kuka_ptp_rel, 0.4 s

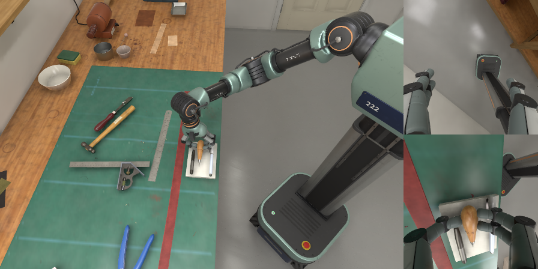R joints 11 41 87 -128 106 49, 434 -430 26, -12 20 -97, -65 73 23, 21, tips 0 -21 129, 12 17 131, -12 17 130. L joints 14 125 138 -55 76 -51, 314 326 351, 0 0 -100, 0 -100 0, 126, tips 0 75 145, 12 -74 147, -12 -74 147. Torso joints 810. Camera 775 -24 899, -36 -43 -83, -76 65 0

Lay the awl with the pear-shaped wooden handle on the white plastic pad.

R: GRIP(25.9)
R: SET_thumb({thumb_x 0.0, thumb_y -8.3, thumb_z 2.2})
R: SET_index({index_x 0.0, index_y 7.6, index_z 2.3})
R: SET_middle({middle_x 0.0, middle_y 7.2, middle_z 1.6})
